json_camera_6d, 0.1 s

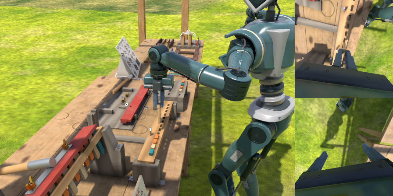R 636 -329 1678, 4 91 42, -99 9 -10, 110. L 47 23 1069, 3 90 44, 97 8 -22, 13. Base. Camera 703, -3 -90 -43
{"right": {"position": [0.636, -0.329, 1.678], "rotation": [0.131, 0.416, -0.900, -0.991, 0.088, -0.104], "gripper": 0.110}, "left": {"position": [0.047, 0.023, 1.069], "rotation": [0.230, -0.433, 0.871, 0.973, 0.077, -0.218], "gripper": 0.013}, "base": [0.000, 0.000, 0.000]}

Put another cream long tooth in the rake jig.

{"right": {"position": [0.636, -0.329, 1.678], "rotation": [0.131, 0.416, -0.900, -0.991, 0.088, -0.104], "gripper": 0.110}, "left": {"position": [0.043, 0.054, 1.058], "rotation": [0.230, -0.427, 0.875, 0.973, 0.079, -0.217], "gripper": 0.008}, "base": [0.000, 0.000, 0.000]}
